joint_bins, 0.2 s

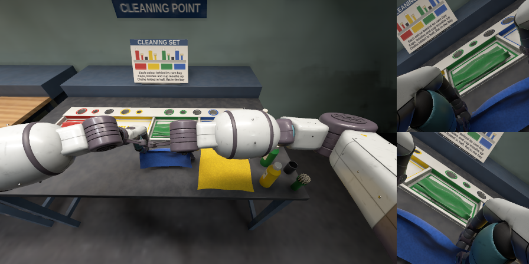R joints 95 28 -89 125 34 -96 94, 583 58 121, 0 0 -100, 100 -1 0, 0, tips 22 52 151, 30 72 154, 6 70 154. L joints 82 68 -74 133 39 -73 69, 587 241 125, -1 0 -100, -100 0 1, 0, tips 22 -55 151, 30 -67 154, 6 -66 154. Torso joints 470. Base. Head 0 46. Camera 202 0 632, 70 0 -72, 0 -100 0

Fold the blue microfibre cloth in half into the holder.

130 128 129 129 131 127 128 0 128 128 128 128 127 128 128 128 128 130 129 130 129 131 126 127 0 128 128 128 128 128 128 128 128 128 128 128 128 128 128 128
